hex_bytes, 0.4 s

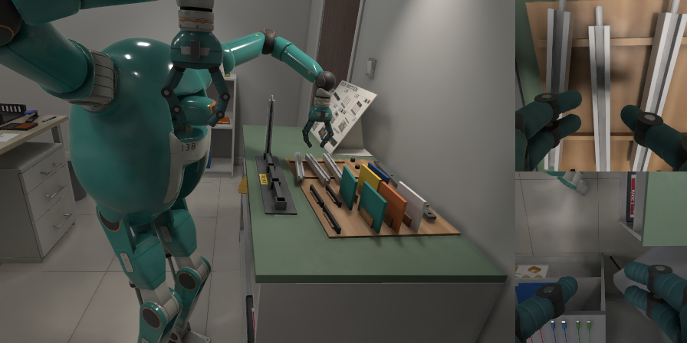R -104 147 580, 0 100 0, 99 0 11, 39, tips 0 -29 146, 12 28 147, -12 28 147. L 253 373 1161, -2 100 -8, 100 3 5, 33, tips 0 26 145, 12 -24 147, -12 -25 147. Base. Camera 482, 3 40 92, 100 -6 0

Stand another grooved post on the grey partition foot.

800800800800800800AFE8008008008008008008008008007BCA769097EA461841BBB800800800800800800800800800800800800
